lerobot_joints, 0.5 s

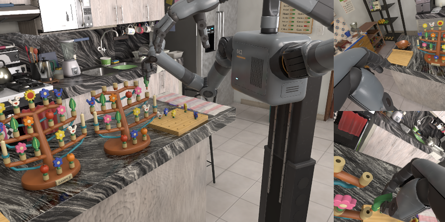R joints -2 35 28 122 -4 -114 61, 362 -590 342, 3 -7 -100, 4 -100 7, 0, tips 16 34 124, 24 58 125, 6 44 68, -13 41 60. L joints 78 100 -40 106 119 -73 27, 533 278 640, -3 -34 -94, -96 26 -7, 96, tips 17 13 122, 29 -106 123, 6 -107 125, -18 -107 121. Torso joints 885. Base. Camera 836 969 743, -33 -88 -35, -93 36 -3
{"right_j1.pos": -2.2, "right_j2.pos": 34.6, "right_j3.pos": 27.7, "right_j4.pos": 121.6, "right_j5.pos": -3.8, "right_j6.pos": -114.3, "right_j7.pos": 60.5, "right_grip.pos": 0, "right_thumb_x.pos": 16.4, "right_thumb_y.pos": 34.2, "right_thumb_z.pos": 123.8, "right_index_x.pos": 24.5, "right_index_y.pos": 57.9, "right_index_z.pos": 125.3, "right_middle_x.pos": 5.6, "right_middle_y.pos": 44.1, "right_middle_z.pos": 67.7, "right_ring_x.pos": -13.3, "right_ring_y.pos": 41.0, "right_ring_z.pos": 60.4, "left_j1.pos": 78.1, "left_j2.pos": 99.9, "left_j3.pos": -39.8, "left_j4.pos": 106.1, "left_j5.pos": 119.2, "left_j6.pos": -73.4, "left_j7.pos": 27.0, "left_grip.pos": 100, "left_thumb_x.pos": 16.9, "left_thumb_y.pos": 12.7, "left_thumb_z.pos": 122.0, "left_index_x.pos": 29.1, "left_index_y.pos": -106.0, "left_index_z.pos": 123.5, "left_middle_x.pos": 5.6, "left_middle_y.pos": -106.9, "left_middle_z.pos": 124.6, "left_ring_x.pos": -18.0, "left_ring_y.pos": -107.0, "left_ring_z.pos": 121.0, "t1.pos": 885.1, "forward.pos": 0.0, "left.pos": 0.0, "turn_left.pos": 0.0}

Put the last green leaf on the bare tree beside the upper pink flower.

{"right_j1.pos": -3.4, "right_j2.pos": 34.2, "right_j3.pos": 26.8, "right_j4.pos": 121.2, "right_j5.pos": -3.6, "right_j6.pos": -112.7, "right_j7.pos": 61.8, "right_grip.pos": 0, "right_thumb_x.pos": 17.7, "right_thumb_y.pos": 40.4, "right_thumb_z.pos": 122.0, "right_index_x.pos": 24.5, "right_index_y.pos": 52.6, "right_index_z.pos": 123.5, "right_middle_x.pos": 5.6, "right_middle_y.pos": 44.1, "right_middle_z.pos": 68.4, "right_ring_x.pos": -13.2, "right_ring_y.pos": 40.6, "right_ring_z.pos": 60.7, "left_j1.pos": 78.1, "left_j2.pos": 99.9, "left_j3.pos": -39.9, "left_j4.pos": 106.0, "left_j5.pos": 119.3, "left_j6.pos": -73.5, "left_j7.pos": 26.9, "left_grip.pos": 100, "left_thumb_x.pos": 16.9, "left_thumb_y.pos": 12.7, "left_thumb_z.pos": 122.0, "left_index_x.pos": 29.1, "left_index_y.pos": -106.0, "left_index_z.pos": 123.5, "left_middle_x.pos": 5.6, "left_middle_y.pos": -106.9, "left_middle_z.pos": 124.6, "left_ring_x.pos": -18.0, "left_ring_y.pos": -107.0, "left_ring_z.pos": 121.0, "t1.pos": 884.8, "forward.pos": 0.0, "left.pos": 0.0, "turn_left.pos": 0.0}
